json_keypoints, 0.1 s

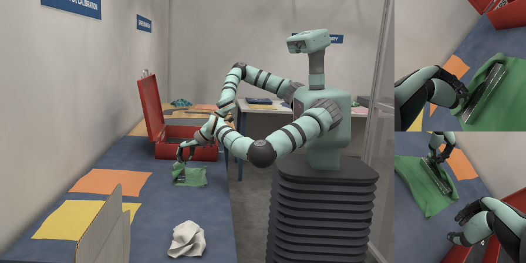R 486 -56 99, -8 -2 -100, 96 27 -8, 24, tips 13 21 104, 18 58 105, 3 58 105. L 572 130 74, 13 -2 -99, -98 15 -13, 0, tips 13 -36 103, 18 -47 105, 3 -45 104. Base. Camera 457 1514 528, 5 -97 -23, -100 -6 4
{"right": {"points": [495.8, -54.1, 218.6, 465.3, -62.0, 100.7, 507.5, -50.3, 97.2], "thumb": [12.7, 20.9, 104.3], "index": [17.8, 57.5, 105.2], "middle": [3.5, 57.5, 105.2]}, "left": {"points": [557.1, 131.9, 192.7, 562.3, 131.4, 72.4, 581.9, 128.4, 74.9], "thumb": [13.2, -36.0, 103.2], "index": [18.1, -46.5, 104.8], "middle": [3.0, -45.4, 104.3]}, "base": [0.0, 0.0, 0.000]}

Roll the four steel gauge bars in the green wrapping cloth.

{"right": {"points": [495.8, -54.2, 218.6, 465.2, -62.2, 100.8, 507.7, -50.4, 97.2], "thumb": [12.9, 21.4, 104.3], "index": [17.7, 57.2, 105.2], "middle": [3.5, 57.4, 105.3]}, "left": {"points": [548.4, 132.2, 185.7, 554.9, 131.1, 65.4, 574.5, 128.1, 68.2], "thumb": [14.1, -42.4, 100.9], "index": [17.5, -40.8, 102.7], "middle": [3.2, -44.2, 103.8]}, "base": [-0.2, -0.1, 0.000]}
